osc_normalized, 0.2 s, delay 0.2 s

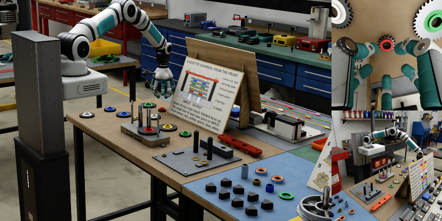R 689 242 86, -1 0 -100, 96 27 -1, 52, tips 0 -34 146, 32 -11 146, 20 28 147, -20 27 147, -32 -11 146. Base. Camera -803 -1834 817, 56 77 -31, 81 -59 2

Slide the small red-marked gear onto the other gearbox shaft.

[0.001, -0.002, -0.031, 0.000, 0.000, 0.000, 0.34, 0.000, 0.000, 0.000, 0.000, 0.000, 0.000, 0.000, 0.000, 0.000, 0.000, 0.000, 0.000, 0.000, 0.000, 0.000, 0.000, 0.000, 0.000]
